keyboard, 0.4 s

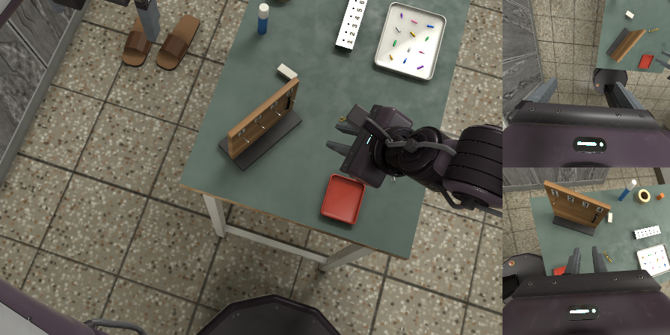R 158 756 265, -39 82 43, 47 -22 86, 22. L -165 514 333, 0 100 0, 95 0 -31, 110. Camera 925, 2 96 27, 100 -2 0

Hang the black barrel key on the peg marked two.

R> a37 f54 w52 k3 e15 j14 x3
